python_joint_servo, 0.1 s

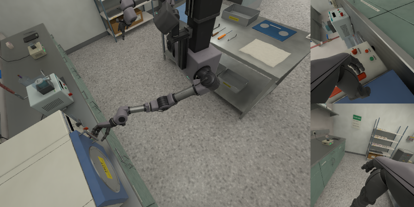R joints 13 146 107 -81 82 -65, 383 -469 1333, 38 -13 -92, -9 -99 10, 96, tips 15 -12 123, 26 105 124, 5 106 125, -16 106 122, -40 102 103. L joints 54 -17 44 -34 -28 -57, 838 139 1034, 75 59 -30, -60 80 7, 48, tips 15 -20 124, 24 -82 126, 5 -84 125, -14 -84 122, -35 -78 109. Torso joints 415. Base. Camera 518 641 1925, -13 -53 -84, -90 42 -12
right.servo_j([0.232, 2.544, 1.872, -1.413, 1.428, -1.126])
right.gripper.move(0.096)
right.move_thumb(0.015, -0.012, 0.123)
right.move_index(0.026, 0.105, 0.124)
right.move_middle(0.005, 0.106, 0.125)
right.move_ring(-0.016, 0.106, 0.122)
right.move_little(-0.040, 0.102, 0.103)
left.servo_j([0.945, -0.295, 0.768, -0.602, -0.494, -1.000])
left.gripper.move(0.048)
left.move_thumb(0.015, -0.020, 0.124)
left.move_index(0.024, -0.082, 0.126)
left.move_middle(0.005, -0.084, 0.125)
left.move_ring(-0.014, -0.084, 0.122)
left.move_little(-0.035, -0.078, 0.109)
torso.move(0.415)
base.move(0.000, 0.000, 0.000)

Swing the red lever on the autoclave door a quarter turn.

right.servo_j([0.231, 2.544, 1.873, -1.413, 1.427, -1.125])
left.servo_j([0.903, -0.313, 0.939, -0.414, -0.619, -1.192])
left.gripper.move(0.030)
left.move_thumb(0.016, -0.035, 0.121)
left.move_index(0.023, -0.070, 0.125)
left.move_middle(0.005, -0.077, 0.124)
left.move_ring(-0.014, -0.082, 0.122)
